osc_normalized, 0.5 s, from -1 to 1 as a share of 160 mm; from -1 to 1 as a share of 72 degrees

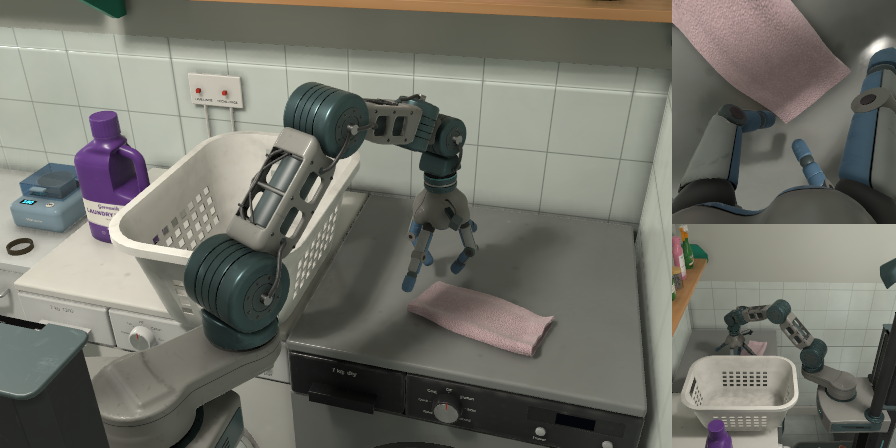R 598 -320 55, -3 -7 -100, 32 94 -7, 39, tips 0 -29 157, 124 0 138, 0 29 157, -124 0 138. Camera -529 -492 811, 81 28 -51, 31 -95 -3

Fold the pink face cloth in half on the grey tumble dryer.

[0.001, 0.021, -0.192, 0.000, 0.000, 0.036, 0.51, 0.000, 0.000, 0.000, 0.000, 0.000, 0.000, 0.000, 0.000, 0.000, 0.000, 0.000, 0.000]
